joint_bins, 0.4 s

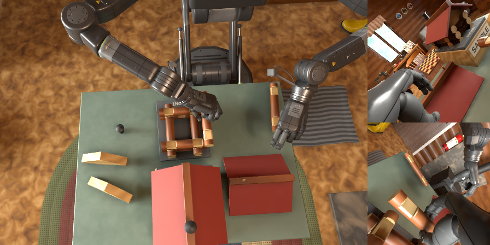R joints 94 54 -97 109 105 -39 -50, 478 -115 899, 31 11 -94, -2 99 11, 24, tips 15 26 124, 23 65 125, 7 65 125, -10 41 57, -22 41 52. L joints 94 45 -96 109 39 -47 57, 575 100 933, 33 -8 -94, -83 46 -33, 42, tips 14 -18 124, 24 -75 125, 6 -75 126, -10 -40 66, -21 -39 60. Torso joints 244. Base. Camera 854 -219 1850, -36 3 -93, 7 100 0

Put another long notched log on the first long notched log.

115 164 142 109 170 101 57 25 128 128 128 128 128 128 128 128 128 128 128 128 128 128 128 128 128 128 128 128 128 128 112 128 128 128 128 128 128 128 128 128 128 128 128 128 128 128 128 128 128 128
